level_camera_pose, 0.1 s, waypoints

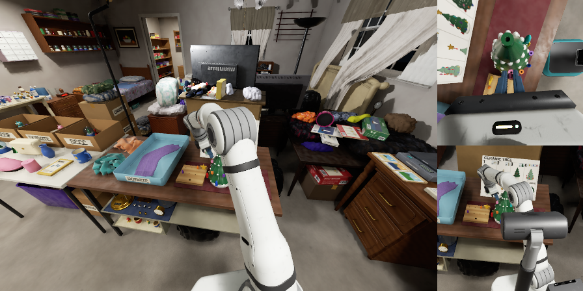R -41 496 627, 34 94 7, 21 0 -98, 12. Camera 715, 0 57 82, 100 0 0
R490624407534594507521500402012

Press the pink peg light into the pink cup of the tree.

R490625407534594506520499402000
